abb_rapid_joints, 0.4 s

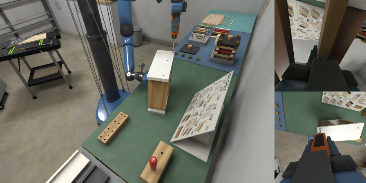R joints -48 73 32 0 -103 -1, 534 288 1248, 2 3 -100, 75 -66 0, 46. L joints -28 16 39 -102 -75 -53, 570 196 949, 72 69 2, -69 72 0, 22. Torso joints 832. Base. Camera 1136 -266 1557, -64 31 -70, 49 87 -7
T_ROB_R: MoveAbsJ [-47.9,73.1,31.5,0.1,-102.8,-0.7], vmax, fine, tool0;
T_ROB_R: g_MoveTo 46.1;
T_ROB_L: MoveAbsJ [-27.5,15.9,39.0,-101.7,-75.3,-53.3], vmax, fine, tool0;
T_ROB_L: g_MoveTo 22.1;
Set_torso [831.6];
Set_base [0.0,0.0,0.0];

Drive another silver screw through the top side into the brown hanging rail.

T_ROB_R: MoveAbsJ [-47.7,72.8,28.2,0.1,-99.7,0.1], vmax, fine, tool0;
T_ROB_R: g_MoveTo 36.7;
T_ROB_L: MoveAbsJ [-27.5,16.3,38.8,-101.0,-75.5,-53.7], vmax, fine, tool0;
T_ROB_L: g_MoveTo 0.0;
Set_torso [830.7];
Set_base [0.1,0.0,0.0];
